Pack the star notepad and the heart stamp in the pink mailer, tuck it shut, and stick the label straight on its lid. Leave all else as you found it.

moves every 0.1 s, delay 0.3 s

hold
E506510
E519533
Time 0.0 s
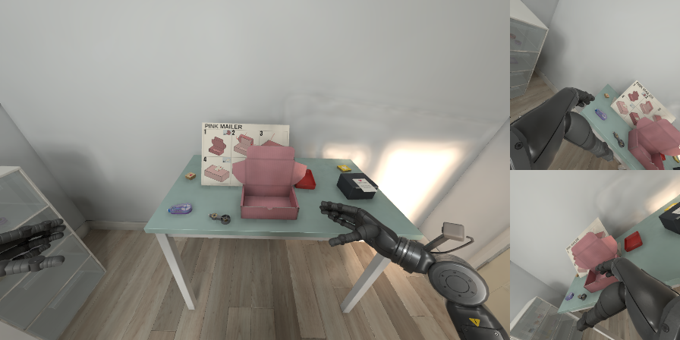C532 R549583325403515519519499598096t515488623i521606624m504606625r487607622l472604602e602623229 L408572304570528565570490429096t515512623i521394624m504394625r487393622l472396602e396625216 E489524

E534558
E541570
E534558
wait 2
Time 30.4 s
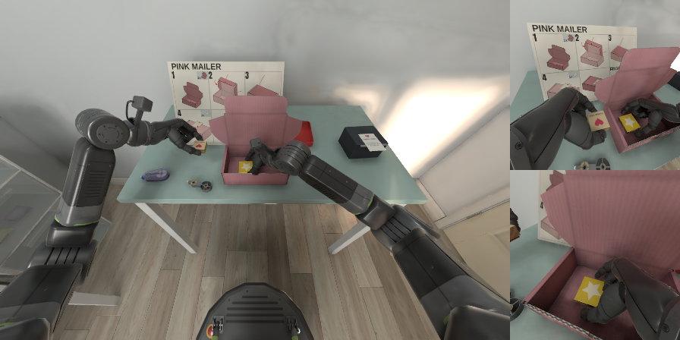C550 R494618354443582500500500600047t515504624i515588626m506544569r490541562l478540555e585599286 L458589351564577498497500400022t515480624i515431625m506456565r490458558l479459552e396603275 E500542

R524454491e521477504 L553508502500501499500
R533456486r500500501l501500501 L556508503500501499500
R541463482 L556509503500501499500
R548471484500500504500r500499501 L554513503500501499500
R554477492499500509500l500499501 L551517502501501499500
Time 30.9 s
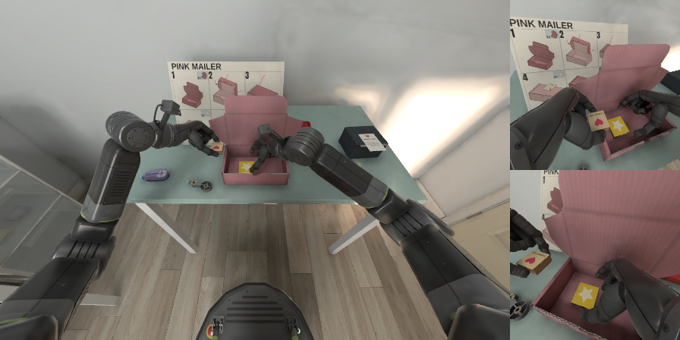C550 R501602351443582501500500600047t515504624i515589625m506544574r490541565l478540558e594591286 L477592352565576497495500400022t515480624i515431625m506456565r490458558l479459552e408606281 E500542

R557482501499501513500 L543524502501501499500t501492499i502509498
R557486508499501516500 L533531502t501490499i502511498m500499499r500500499
R554488511500501516500 L523534502t501489498i502512497r500499498l500499499
R550489512500502515500 L515532501t501490498i501510497m500499498
R536491508500502512500 L510527500t501493499i501507498m500500499
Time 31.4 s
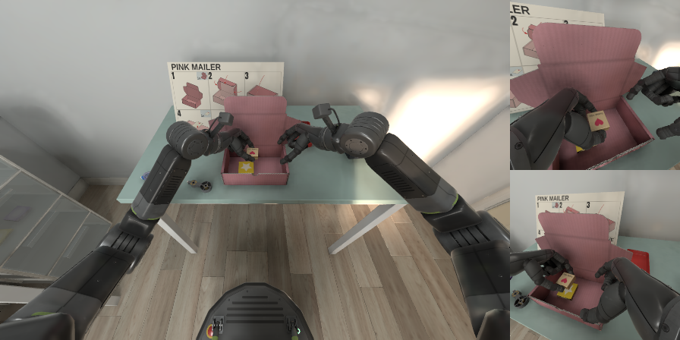C550 R527589347432573501502500600047t515504624i515589625m506544574r490540566l478539560e613586270 L502602353566575495493500400021t515480624i515431625m506456565r490458558l479459552e423611283 E500542

R517496503 L506522500m500501500r500500501l500501501
R503498500 L502516499m500501501r500501501
hold
L499501499
Lt501491499i501508499
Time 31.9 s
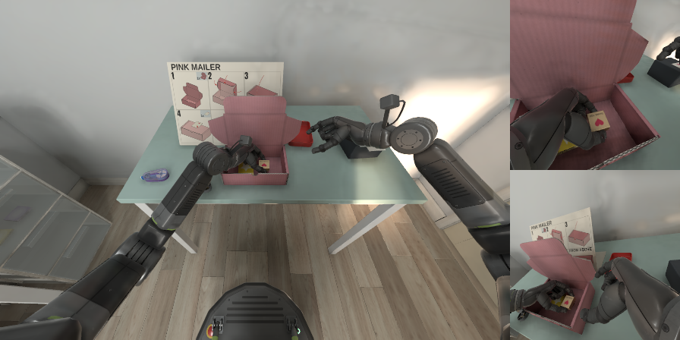C550 R545585351419559503504500600047t515504624i515589625m506544574r490540566l478539560e619585261 L509617354566575495493500400022t516481625i515432625m506455564r490457557l478459552e426616278 E500542

Lt501489498i501510498l501499500
Lt501488498i501511497m500499499r500499499l500499499
Lt501487498i501513497
R498499499 Lt501486497i502514496
R497499499 Lt501485497i502515496r500500499
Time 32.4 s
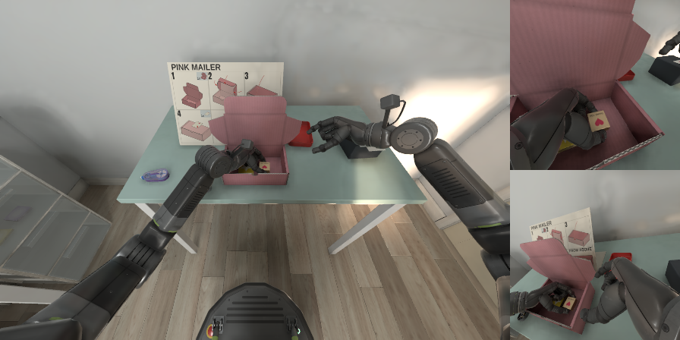C550 R545585351419559503504500600047t515504624i515589625m506544574r490540566l478539560e620585261 L509617354566575496493501400021t516480625i515432625m506456564r490458557l479459552e426616279 E500542

hold
hold
hold
Lt500492499i501508498
Lt500499500i500501500
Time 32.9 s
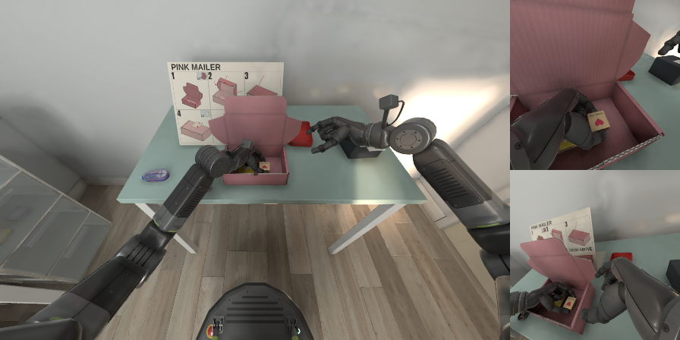C550 R544585351419559503504500600047t515504624i515589625m506544574r490540566l478539560e619585261 L509618354566575496493501400022t516480625i515432625m506455563r490457556l478458551e426616278 E500542

Lt500501500i500499500
Lt500501500i500498500
Lt500502500i500498500
Lt500503500i500498500
Lt500507500i500491500m500501504r500502502l500501502
Li500490500m500502507r500503504l500501504
Lt500503500m500502508r500502506l500502505
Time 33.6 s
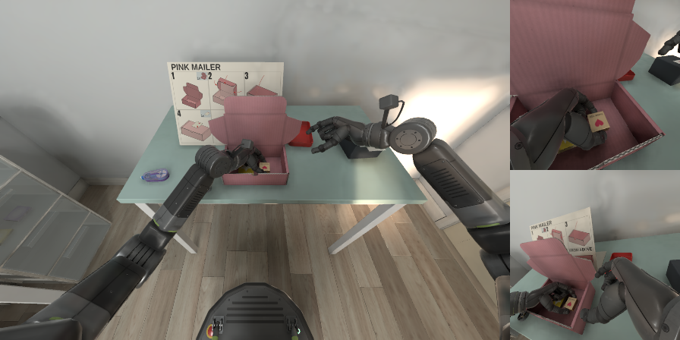C550 R544585351419559503504500600047t515504624i515589625m506544574r490540566l478539560e619585261 L509618354566575496493501400026t515483625i515429625m506455563r490457556l478458551e426616278 E500542

Lm500500506l501503507
Lm500500504r500500503l501502507
Lr500500502l501501507
L496494499r500500502l500499506
L490478499m500500501r500500502l500498505
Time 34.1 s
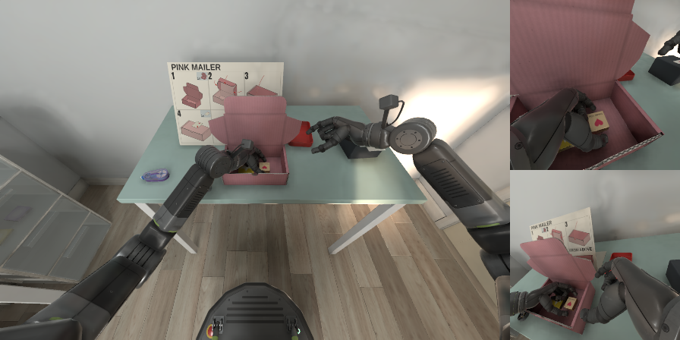C550 R544585351419559503504500600047t515504624i515589625m506544574r490540566l478539560e619585261 L509617354566575496493501400035t515488625i515419625m506457573r490460563l479462558e426616279 E500542

L483462497r500500502l500498501
L476453492l500499498
L468455486
L460461483500500499500
L452469484499500497500l500500498
